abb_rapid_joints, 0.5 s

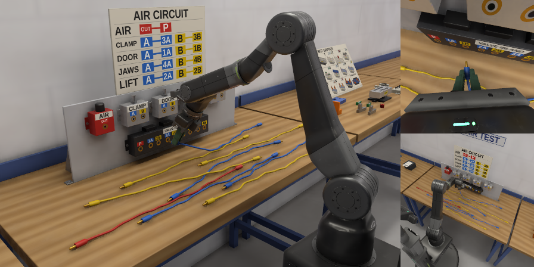R joints -17 33 81 5 37 -10, 658 124 82, 45 19 -87, 40 -92 0, 12. Torso joints 353. Base. Camera -362 846 555, 73 -59 -34, -64 -77 -1
MoveAbsJ [-16.6,32.7,80.8,5.3,37.3,-10.4], vmax, fine, tool0;
g_MoveTo 11.9;
Set_torso [353.3];
Set_base [0.0,0.0,0.0];

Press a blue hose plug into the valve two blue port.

MoveAbsJ [-17.6,34.9,81.7,-10.3,35.1,18.6], vmax, fine, tool0;
g_MoveTo 0.3;
Set_base [0.1,-0.1,0.0];
